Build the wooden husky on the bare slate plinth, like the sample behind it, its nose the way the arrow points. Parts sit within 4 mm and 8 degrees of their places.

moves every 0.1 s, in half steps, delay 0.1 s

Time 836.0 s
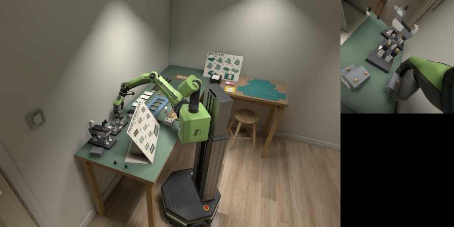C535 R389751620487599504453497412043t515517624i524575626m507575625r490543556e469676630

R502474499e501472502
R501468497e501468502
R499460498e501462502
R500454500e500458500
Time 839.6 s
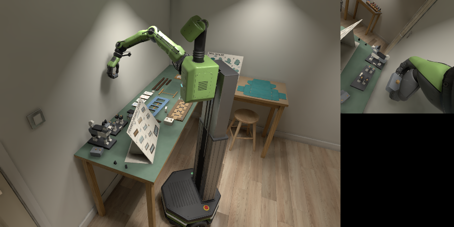C535 R389666621487599504453497412043t515517624i524575626m507575625r490543556e469589630

R499486498e500486500
hold
hold
R500498500
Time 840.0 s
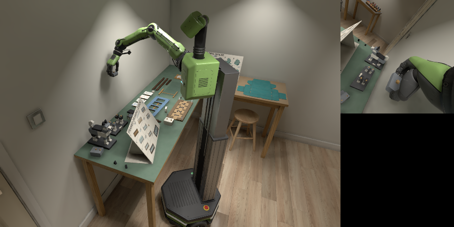C535 R389664620487599504453498412043t515517624i524575626m507575625r490543556e469588630

R500496500
hold
hold
B496500498
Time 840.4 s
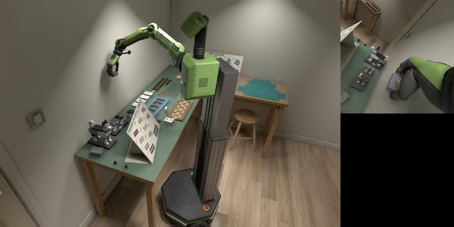C535 R389663621487599504453498412043t515517624i524575626m507575625r490543556e469588630

B486500493
B474500486
B462501478
R513494504499500503500 B452501473
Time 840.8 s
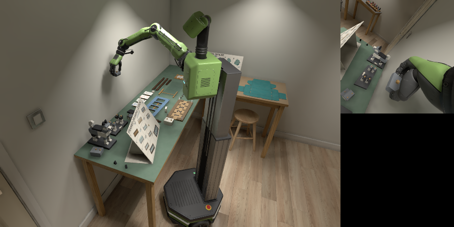C535 R397664625488599505451498413043t515517624i524575626m507575625r490543556e475588632

B444502470
B439502468
B435502466
B433502467
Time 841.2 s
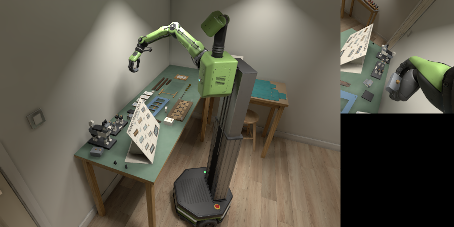C535 R431664645487599505443497418043t515517624i524575626m507575625r490543556e507588644

R502496499 B434502466
B437502467
B442502471
B449502475
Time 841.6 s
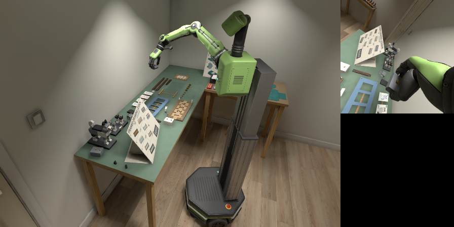C535 R470663662488599507435497424043t515517624i524575626m507575625r490543556e545588653

B458501480
B468501486
R493502495 B480501491
hold
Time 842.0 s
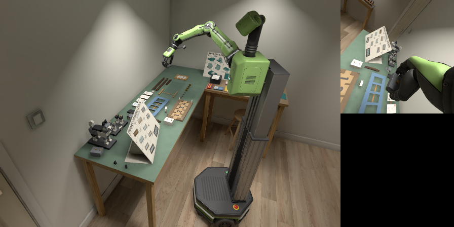C535 R494663670488599507431497428043t515517624i524575626m507575625r490543556e571588657

B498501508
B497501522
B493500537
R502496496 B491500550
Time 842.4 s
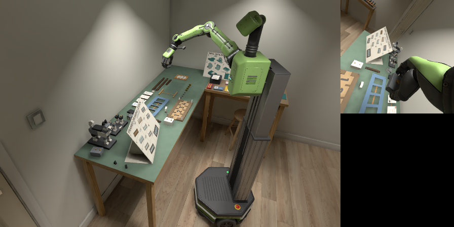C535 R490664665488599507434497425043t515517624i524575626m507575625r490543556e572588656

B489500560
R501498494 B488500568
B487500574
B487500577
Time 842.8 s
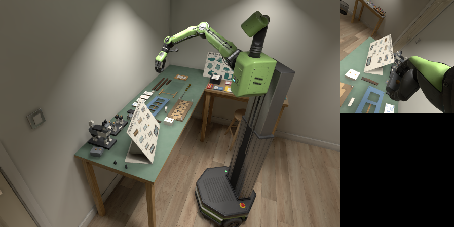C535 R476663639487599505448497415043t515517624i524575626m507575625r490543556e558588646

B487500576
B487500572
R502498499 B488500564
B490500554
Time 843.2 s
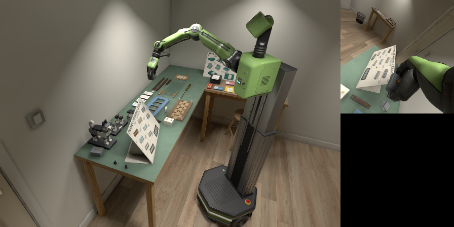C535 R464663605486599502467497406043t515517624i524575626m507575625r490543556e543588630

B493500541
R499500502 B496500526
R499500504 B498500511
hold
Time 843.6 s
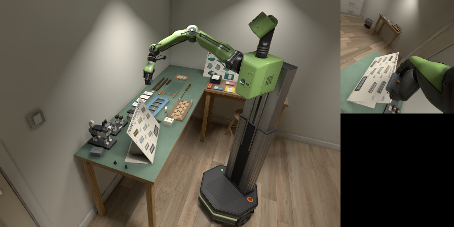C535 R461663587486599501477497403043t515517624i524575626m507575625r490543556e536588618

hold
hold
hold
hold
